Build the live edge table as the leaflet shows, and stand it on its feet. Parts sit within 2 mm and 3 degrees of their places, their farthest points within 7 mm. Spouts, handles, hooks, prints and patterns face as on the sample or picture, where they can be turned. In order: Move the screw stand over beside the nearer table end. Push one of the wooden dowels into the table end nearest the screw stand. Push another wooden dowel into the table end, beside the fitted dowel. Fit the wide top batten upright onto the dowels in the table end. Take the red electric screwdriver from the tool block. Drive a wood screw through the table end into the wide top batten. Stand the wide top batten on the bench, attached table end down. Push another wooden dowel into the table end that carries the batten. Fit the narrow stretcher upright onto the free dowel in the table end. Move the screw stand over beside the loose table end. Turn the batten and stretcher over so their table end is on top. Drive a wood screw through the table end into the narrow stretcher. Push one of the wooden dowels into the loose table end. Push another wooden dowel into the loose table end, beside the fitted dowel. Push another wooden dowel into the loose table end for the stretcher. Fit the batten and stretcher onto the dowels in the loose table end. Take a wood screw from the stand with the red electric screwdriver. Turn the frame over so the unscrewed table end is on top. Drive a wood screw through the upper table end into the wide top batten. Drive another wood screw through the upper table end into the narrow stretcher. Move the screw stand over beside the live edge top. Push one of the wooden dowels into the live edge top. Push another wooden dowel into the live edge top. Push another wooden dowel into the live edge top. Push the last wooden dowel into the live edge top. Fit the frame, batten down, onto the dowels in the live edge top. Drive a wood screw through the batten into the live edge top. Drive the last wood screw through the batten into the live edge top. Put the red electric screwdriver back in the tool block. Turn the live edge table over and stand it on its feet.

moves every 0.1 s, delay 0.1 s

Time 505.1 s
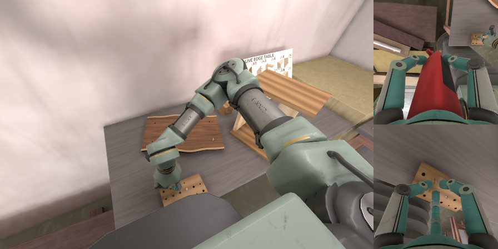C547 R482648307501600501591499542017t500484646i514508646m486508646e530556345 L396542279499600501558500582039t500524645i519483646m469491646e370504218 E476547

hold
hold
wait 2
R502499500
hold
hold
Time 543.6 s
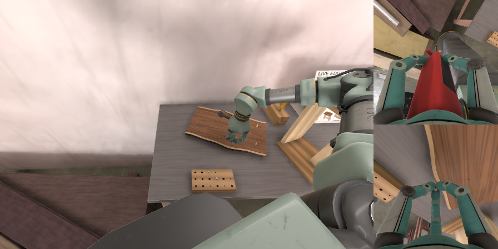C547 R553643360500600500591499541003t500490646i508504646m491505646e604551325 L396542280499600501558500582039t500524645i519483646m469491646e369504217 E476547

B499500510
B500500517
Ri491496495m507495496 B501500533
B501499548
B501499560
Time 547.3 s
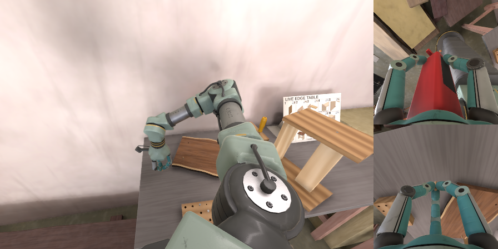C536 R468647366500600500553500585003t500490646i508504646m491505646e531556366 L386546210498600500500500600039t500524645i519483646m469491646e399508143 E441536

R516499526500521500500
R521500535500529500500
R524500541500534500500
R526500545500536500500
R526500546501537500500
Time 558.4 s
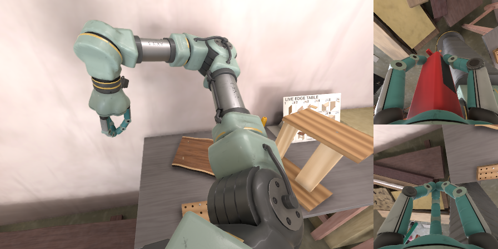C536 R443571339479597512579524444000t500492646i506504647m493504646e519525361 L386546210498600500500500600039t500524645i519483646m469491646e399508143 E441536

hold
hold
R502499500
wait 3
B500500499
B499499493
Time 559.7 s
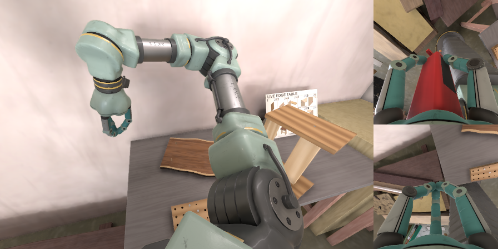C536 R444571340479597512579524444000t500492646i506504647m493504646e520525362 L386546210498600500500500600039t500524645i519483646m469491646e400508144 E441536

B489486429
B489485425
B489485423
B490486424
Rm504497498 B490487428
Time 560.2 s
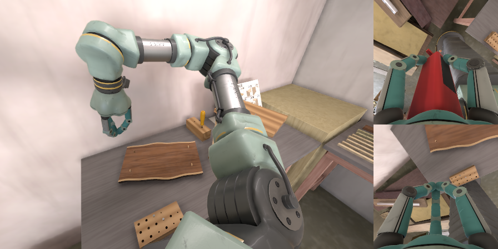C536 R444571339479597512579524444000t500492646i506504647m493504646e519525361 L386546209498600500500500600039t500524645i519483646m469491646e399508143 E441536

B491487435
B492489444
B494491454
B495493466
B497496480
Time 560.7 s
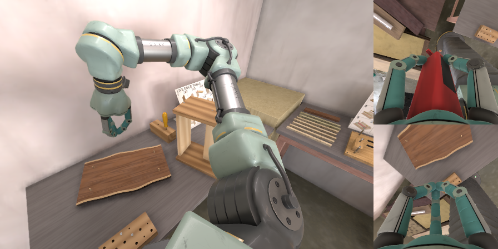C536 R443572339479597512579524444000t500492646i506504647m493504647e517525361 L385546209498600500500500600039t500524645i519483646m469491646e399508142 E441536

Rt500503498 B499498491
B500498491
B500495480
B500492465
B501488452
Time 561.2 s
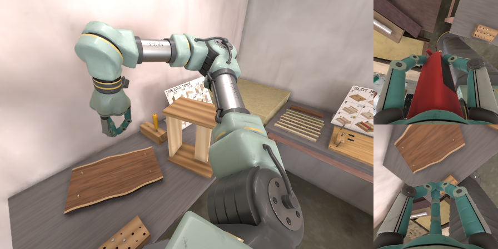C536 R444571340479597512579524444000t500492646i506503647m493504647e520525363 L386547210499600501500499600039t500524645i519483646m469491646e400508145 E441536

B500485442
B500483434
B499482428
B500482424
B499482424
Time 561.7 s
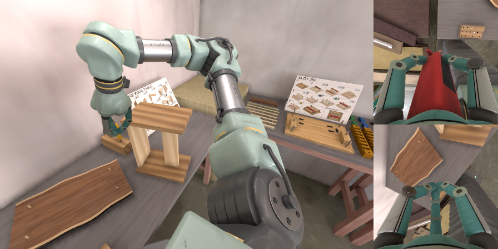C536 R444572339479597512579524444000t500492646i506503647m493504647e519525361 L386546209498600500500500600039t500524645i519483646m469491646e399508143 E441536

B499482426
B499483431
B500485438
B500487447
B500490458
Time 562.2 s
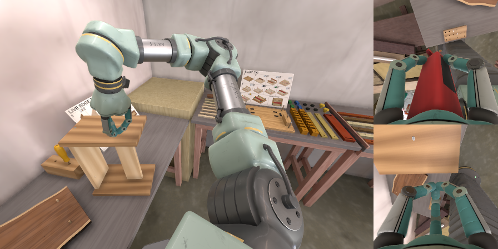C536 R444572339479597512579524444000t500492646i506503647m493504647e516525360 L386546209498600500500500600039t500524645i519483646m469491646e400508140 E441536

B500493471
Rm505498497 B501496485
hold
hold
Rm505498498
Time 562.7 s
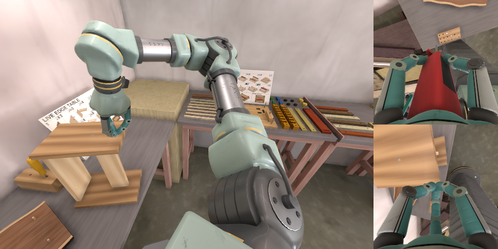C536 R443571339479597512579524444000t500492646i506503647m493504646e519525362 L385546209498600500500500600039t500524645i519483646m469491646e399508143 E441536

hold
hold
hold
E510499
E535499
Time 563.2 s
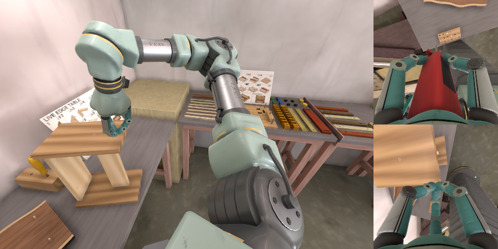C536 R444572340479597512579524444000t500492646i506503647m493504647e520525361 L385546210498600500501500600039t500524645i519483646m469491646e398508144 E441536

E569498
E600498
E617497
E616497
E597497
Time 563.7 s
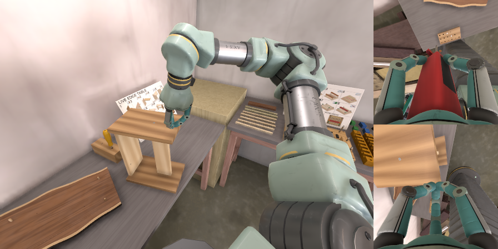C535 R503572351487597520544524413000t500492646i506503647m493504647e580525336 L391546264498600501547500588039t500524645i519483646m469491646e372508199 E469535

E563498
hold
hold
Lt499468480i463524469m547522466
hold
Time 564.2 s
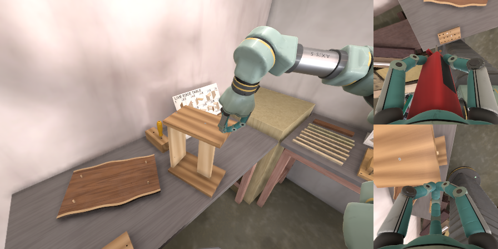C535 R530572347492597523524524406000t500492646i506503647m493504647e602525315 L401546286499600501565500576039t500524645i519483646m469491646e369509227 E481535

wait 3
Re498507505
Rm504497497e496515509
Re496520511
Re494522512
Rm504498498e495521511
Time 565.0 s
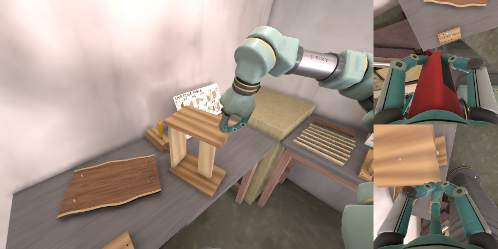C535 R530572347492597523524524406000t500492646i506503647m493504646e601532318 L401546286499600501565500576039t500524645i520483646m469491646e369509227 E481535

Re494522511
Re493519510
Re492519510
hold
hold
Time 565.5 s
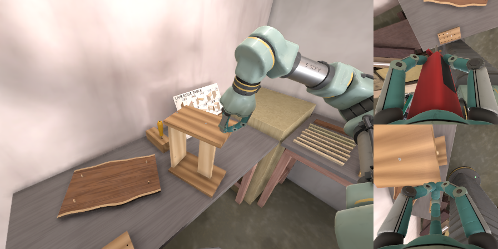C535 R530572347492597523524524406000t500492646i506503647m493504646e599540322 L401546286499600501565500576039t500524645i520483646m469491646e369509227 E481535

hold
hold
R502499492500499501500t500501499i498500498m503499498
R503499484499498501500t500489501i508506501m492505501
R501499474497496503500t500476501i521513501m480512501
R497499467496493506500t500472500i525515500m476514500
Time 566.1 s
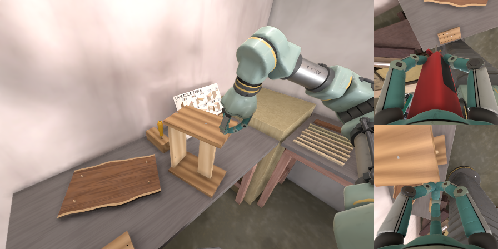C535 R530572344491597522525524406007t500487646i509506647m490506646e601541321 L401546286499600501565500576039t500524645i520483646m469491646e369509227 E481535

R488499463493488511500m481511500
R479499464490484515500t500491499
R468499469488481521500t500498500i504502500
R461500474486481526500
R460500477485483530500
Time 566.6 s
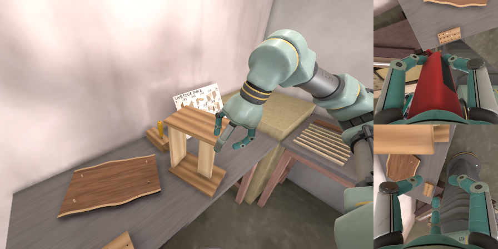C535 R520572329466594504541519411058t500463646i532519647m469518647e602551322 L401546286499600501565500576039t500524645i520483646m469491646e368509228 E481535

R464501478485486532500t500501500i499499500m501500500e503549497
R470501482486491535500e510554488
R477502487486497536500
R487501496487503536500
R496502504488508535500
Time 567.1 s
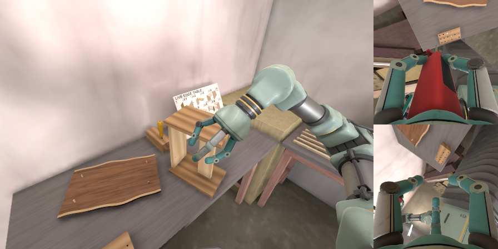C535 R504572320425562477545522413056t500464646i531518647m469518647e608574314 L401547286499600501565500576039t500524645i520483646m469491646e369509227 E481535

R506502513489513531500e534530455
R514502518489517527500
R521502522491519523500
R525502522492520519500
R527502522493520515500
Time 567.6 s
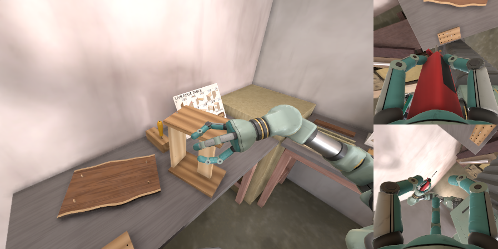C535 R508572328402519491513521403056t500464646i531518647m469518647e622582293 L401546286499600501565500576039t500524645i520483646m469491646e368509227 E481535

R530501519494519512500e516511462
R532501516494518510500e511520462
R534501514495518508500e506526462
R538501513495519507500e506523460
R546503512495521506500e506520453
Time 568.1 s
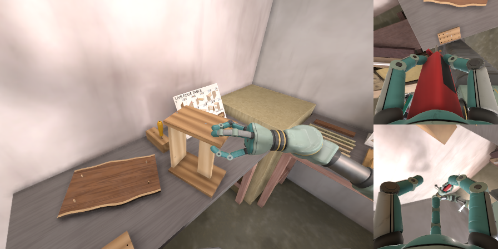C535 R524572338403502523477511403056t500464646i531518647m469518647e628590275 L401546287499600501565500576039t500524645i520483646m469491646e368509228 E481535

R551509511494522505500
R546520511495520504500
R535533512496516503500
R522547514497511501500
R511557515498507500500
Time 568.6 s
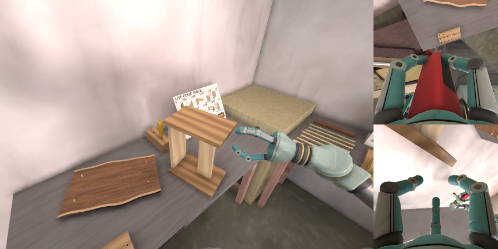C535 R543584346413499550450501413056t500464646i531518647m469518647e627601256 L401546287499600501565500576039t500524645i520483646m469491646e368509228 E481535

R504564515499504500500
R502566515500503500500
R502566515499502500500
R501564514499502499500
R501558512499502499500
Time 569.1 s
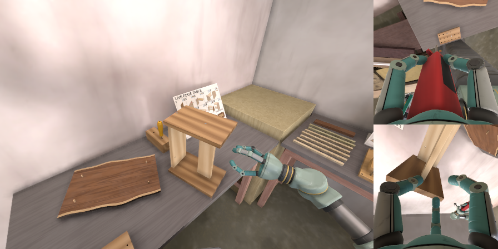C535 R545611353416499554446500416056t500464646i531518647m469518647e615618254 L401547287499600501565500576039t500524645i520483646m469491646e368509228 E481535

R501548510500502499500
R501535507500502499500
R501522504 Lt499468480i463523470
R501510501499501500500
hold
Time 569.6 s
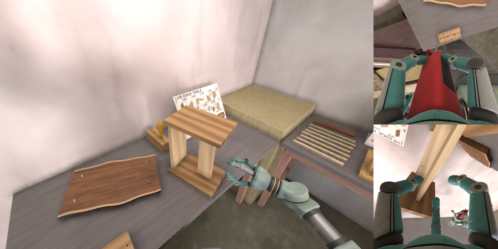C535 R545630357417500556444500417056t500464646i531518647m469518647e607625255 L401547287499600501565500576039t500524645i520483646m469491646e368509228 E481535

R500499499
hold
hold
R495498503
R488498507
R478498513
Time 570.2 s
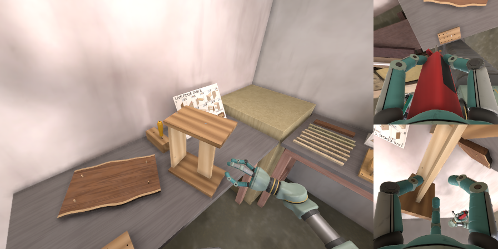C535 R544630358417500556444500417056t500464646i531518647m469518647e607626256 L401547287499600501565500576039t500524645i520483646m469491646e368509228 E481535

R471498518501500499500
R464498523
R461498525
R462498524
R464498522e478507530
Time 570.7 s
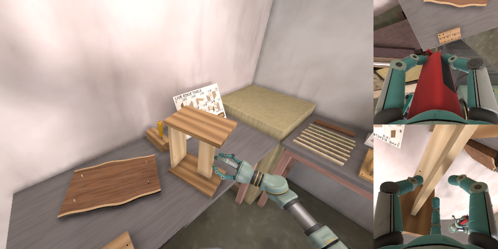C535 R529630368417500556444501417056t500464646i531518647m469518647e600629269 L401547287499600501565500576039t500524645i520483646m469491646e368509228 E481535

R467499521e477507528
R469499520
R473498518
R477498514
R484499510
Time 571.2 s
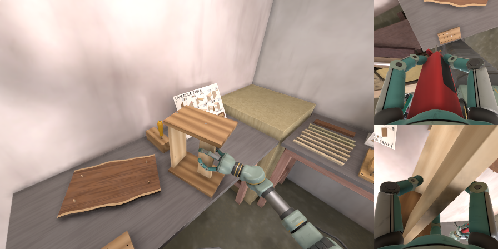C535 R514630378417500556444501417056t500464646i531518647m469518647e591631280 L401546287499600501565500576039t500524645i520483646m469491646e369508228 E481535

R489499507
R494499504
R497498502
hold
hold
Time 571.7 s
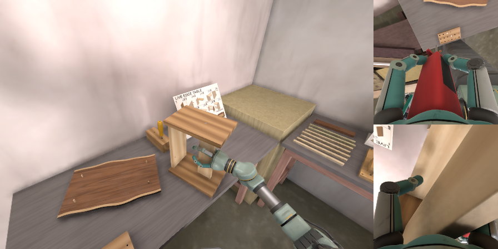C535 R510630380417500556444501417056t500464646i531518647m469518647e588631283 L401546286499600501565500576039t500524645i520483646m469491646e369509228 E481535

hold
Rt500505500i495497500m504497500
hold
Ri495497500m504497500
Rt500504500i495497500m505497500
Rt500504500i495497500m505497500
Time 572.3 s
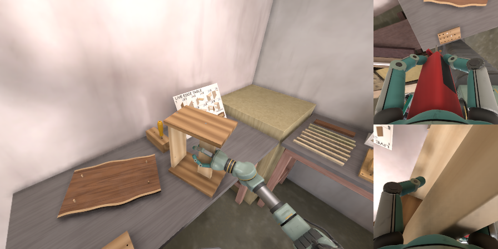C535 R510630380417500556444501417043t500470646i525515647m475515647e588631283 L401546286499600501565500576039t500524645i520483646m469491646e369509228 E481535

Rt500504500i495497500m505497500
Rt500504500i495497500m505497500
Rt500504500i495497500m505497500
Rt500504501i495497500m505497500
Rt500504501i495497500m505497500
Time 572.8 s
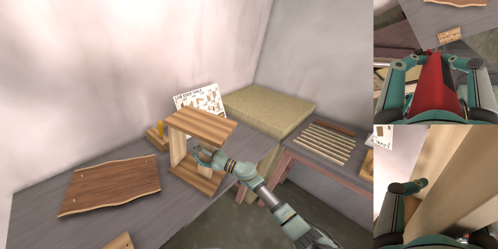C535 R510630380417500556444501417029t500476647i518511647m481511647e588631283 L401546286499600501565500576039t500524645i520483646m469491646e369509228 E481535

Rt500505500i495497500m505497500
Rt500506500i495497500m505497500
Rt500506500i495497500m505497500
Rt500506500i495497500m505497500
Rt500506500i495497500m505497500
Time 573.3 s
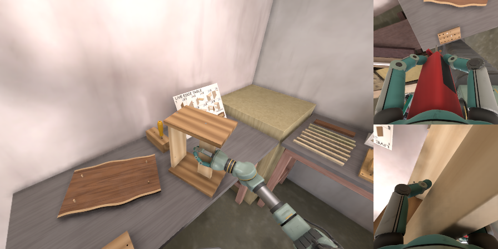C535 R510630380417500556444501417013t500484647i511507647m488507647e588631283 L401546286499600501565500576039t500524645i520483646m469491646e369509228 E481535

Rt500506499i495497499m505497499
Rt500506499i494496499m505497499
Rt500506500m505497500
Rt500499500
Rt500512493i484490488m516491489
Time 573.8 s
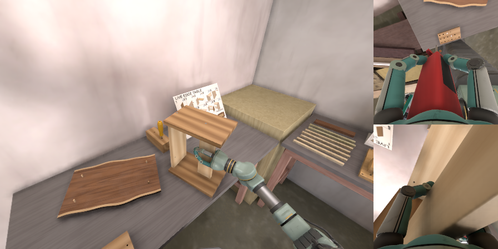C535 R510630380417500556444501417002t500489647i507504648m493504648e588631283 L401546286499600501565500576039t500524645i520483646m469491646e369509227 E481535

Rt500525482i469482471m530483471
Rt500533473i461478455m538478455
Ri462479457m537480457
Rt500531475m536480459
Ri463480458
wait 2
R501499499499500498500
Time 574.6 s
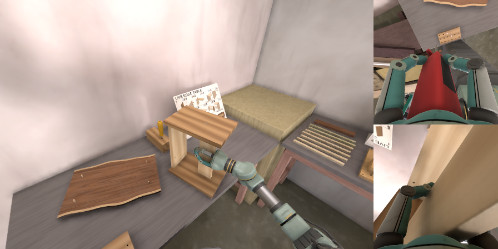C535 R510630380417500556444501417000t500493644i505502645m495502645e588631283 L401546286499600501565500576039t500524645i520483646m469491646e369509227 E481535

R500499499497500495500
R500498499493500490500
R500496499491500487500
R499492499489500485500e531456531
R497488500489500484500e521460531
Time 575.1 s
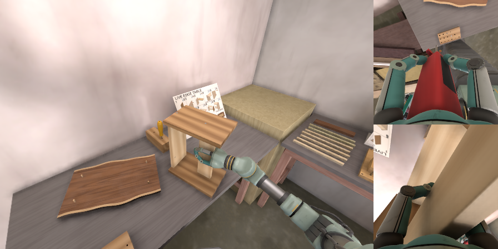C535 R509630380418520554444500417000t500493644i504502645m495501645e598619290 L401546286498600501565500576039t500524645i520483646m469491646e368509227 E481535

R496484502488500481500
R495480504486500478500
R495476506484500475500t500531476
R493477507482501473500i463478459
R490480509482501473500
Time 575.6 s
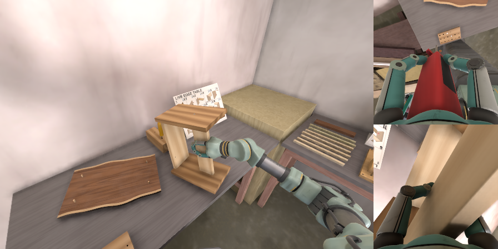C535 R506623383427549548444499417000t500492645i504503645m495501645e599605306 L401546286499600501565500576039t500524645i520483646m469491646e369509227 E481535

R485484512484500475500
R482485512485500477500
R482486511486499478500m537481459
R484485506487499480500
R487482499489498482500
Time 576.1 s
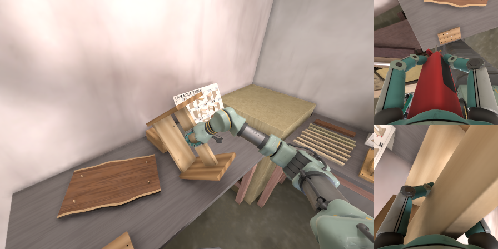C535 R498620387451582531444497417000t500492645i505502645m495502645e583589324 L401546286499600501565500576039t500524645i520483646m469491646e369508226 E481535

R490477488492498485500i463479458
R495473475495497487500m536480459
R496473463497496490500
R493473457499494494500
R489477456499492495500
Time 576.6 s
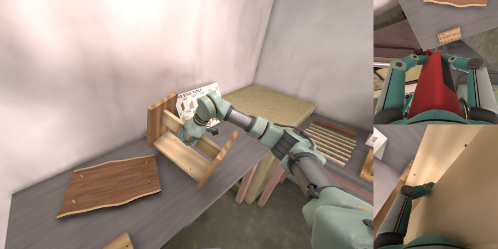C535 R495613374465591521449500414000t500492645i505502645m496502645e577577331 L402546285499600501565500576039t500524645i520483646m469491646e369508226 E481535

R481478465499490495500
R474477479499489495500
R467477497498489495500
R465478510498490496500
R468481519499492496500
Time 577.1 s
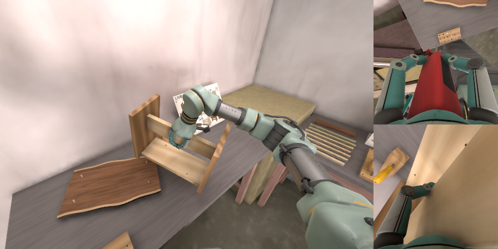C535 R482607370470594512464500407000t500492645i505502645m495502645e565570336 L401546286499600501565500576039t500524645i520483646m469491646e369508226 E481535

R474483519500494497500
R483486515
R491487509501498500500 Lt499468480i462522470m547523466
R498490504501499500500
hold
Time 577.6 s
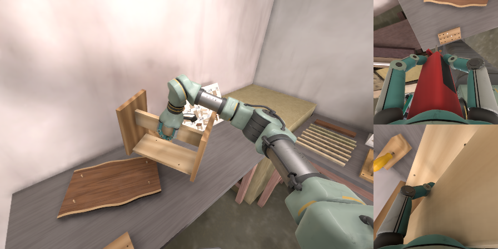C535 R476605376471595510468501405000t500492645i505502645m495502645e554565337 L402546285499600501565500576039t500524645i519483646m469491646e369508226 E481535

R502492498
hold
hold
B501499503
B506497513
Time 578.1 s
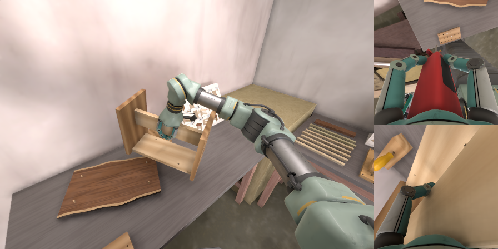C535 R475604376471595510468501405000t500492645i505502645m495502645e554565338 L402546286499600501565500576039t500524645i519482646m469491646e369508226 E481535

B513494530
B520490547
B525487559
B529486566
B530486567
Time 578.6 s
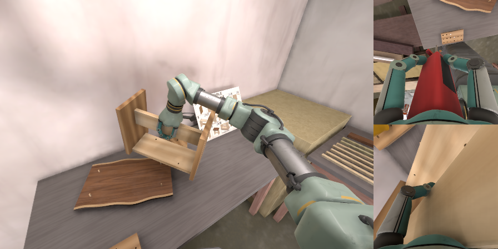C535 R475605377471595510468501405000t500492645i505502645m495502645e553565338 L401546286499600501565500576039t500524645i519482646m469491646e369508227 E481535

B527487563
B522489553
B516492539
B509495522
hold
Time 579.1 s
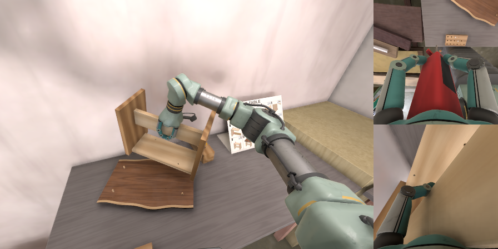C535 R476604375471595510469501405000t500492645i505502645m495502645e554564336 L402546285499600501565500576039t500524645i519482646m469491646e369508224 E481535

hold
hold
hold
hold
hold
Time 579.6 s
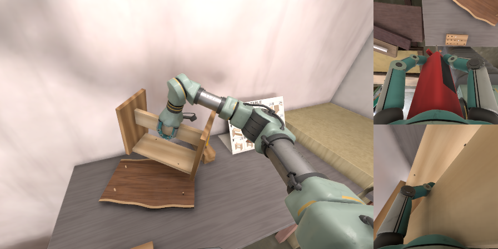C535 R475604376471595510468501405000t500492645i505502645m495502645e553565338 L401546286499600501565500576039t500524645i519482646m469491646e369508226 E481535

hold
hold
hold
R503493496 L502497496
hold
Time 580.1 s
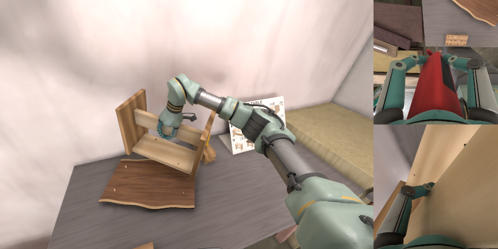C535 R475605376471595510468501405000t500492645i505502645m495502645e554565338 L402546285499600501565500576039t500524645i519482646m469491646e369508226 E481535

R502494498500500500500
hold
hold
hold
hold
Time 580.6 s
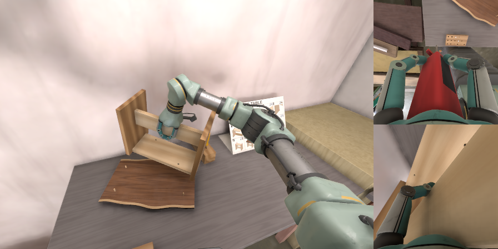C535 R475605376471595510468500405000t500492645i505502645m495502645e554565337 L401546286499600501565500576039t500524645i519482646m469491646e369508226 E481535

R502492497 Lt499468480i463523469m547522466
hold
hold
R497494495500498499500
R491495491500496498500
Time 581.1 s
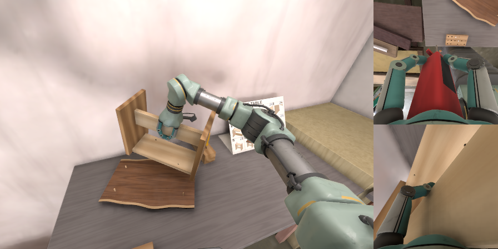C535 R474605375472595509470500405000t500492645i505502645m495502645e553565338 L401546286499600501565500576039t500524645i519483646m469491646e369508226 E481535

R482497485498492496500
R474498480497490495500
R466501475496487493500
R463503472496485493500
R466506475496486494500
